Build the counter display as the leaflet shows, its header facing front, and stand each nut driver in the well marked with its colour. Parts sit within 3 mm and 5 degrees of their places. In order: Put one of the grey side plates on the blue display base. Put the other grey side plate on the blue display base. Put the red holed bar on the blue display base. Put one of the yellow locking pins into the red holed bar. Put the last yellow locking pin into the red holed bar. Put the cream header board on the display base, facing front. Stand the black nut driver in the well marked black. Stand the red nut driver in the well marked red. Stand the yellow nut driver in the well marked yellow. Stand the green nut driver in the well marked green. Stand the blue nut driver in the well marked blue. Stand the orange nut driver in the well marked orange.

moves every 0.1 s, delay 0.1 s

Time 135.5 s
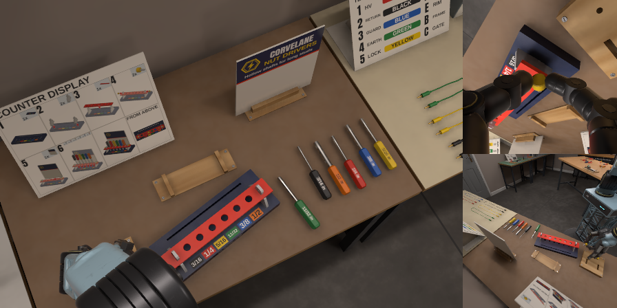C567 R454836315536591520414523545012t500480675i530595677m500516677r470595677e473671270

R509507503509525512500
R509509504506518509500
R508513504503510505500
R506512504
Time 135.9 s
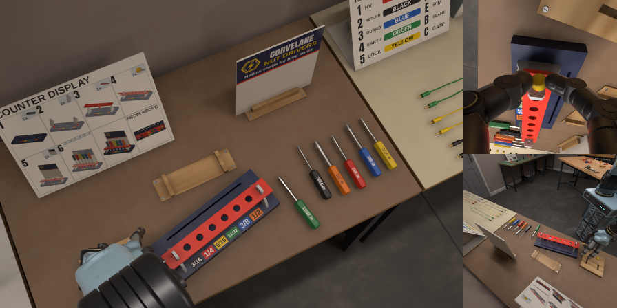C567 R457840317528594521434503575012t500480675i530595677m500516677r470595677e474670269

R504506503t500508497m500486494
Rt500504499i500499500m500491497
Rt500503499i500500499m500493497r500500499
Ri500502499r500501499
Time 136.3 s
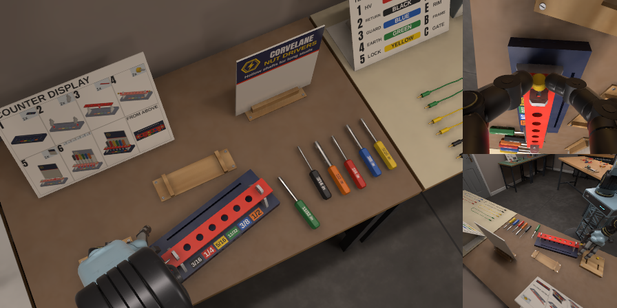C567 R459843318527594521436502577013t500480675i530594677m500516677r470595677e473671271

R501501501500502501500i500503499r500502499
R504501505498506502500i500503499
R507501508497506502500
R510500510t500505498m500492497
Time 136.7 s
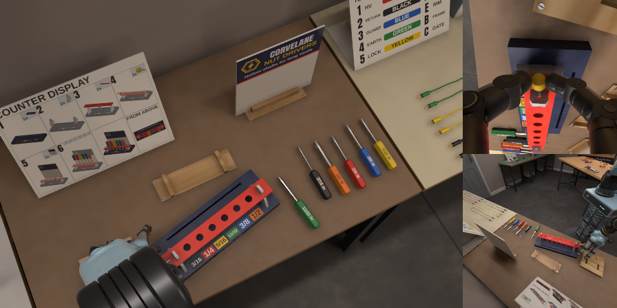C567 R459843318527595519439501579013t500479676i530597675m500516677r470596676e474672272

R508500506500501500500t500504499m500493498
R504500503r500501499
R501500501
hold
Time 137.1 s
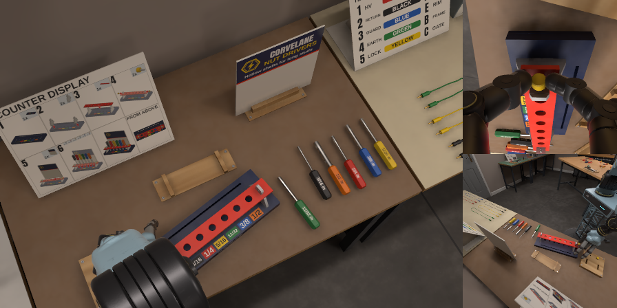C567 R462843321527595517441502581014t500479676i530597675m500516677r470597675e477672274

hold
Rt500502500m500496499
Rt500500499m500499500
R500500500499500501500t500499500m500501500
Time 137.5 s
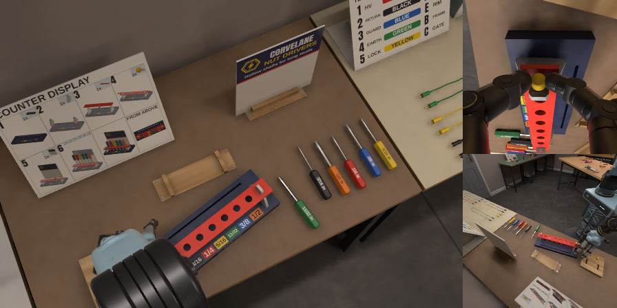C567 R462843321527595517441502581014t500479676i530597675m500516678r470598675e477672274

hold
Rt500499500m500501500
R500499499500500501500t500498500m500501500
R499498497499499502500t500495500i500502499m500505500r500501500
